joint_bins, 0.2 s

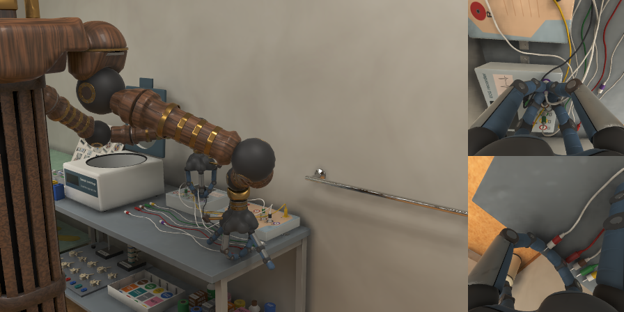R joints 70 72 -122 113 59 -71 55, 513 -337 5, -1 0 -100, 100 -2 -1, 12, tips 0 -16 163, 145 0 158, 0 16 163, -144 0 160. L joints 26 55 -76 82 53 -96 97, 731 74 93, 0 0 -100, -68 -74 0, 6, tips 0 12 177, 12 0 178, 0 -13 178, -13 0 178. Torso joints 431. Base. Camera -650 -1413 755, 71 66 -24, 68 -73 -1

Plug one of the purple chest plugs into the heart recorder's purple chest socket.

128 128 128 127 128 128 128 16 128 128 128 128 128 128 128 128 128 128 128 128 128 126 127 125 126 131 126 0 128 123 123 122 128 120 128 133 120 134 128 120 128 128 128 128
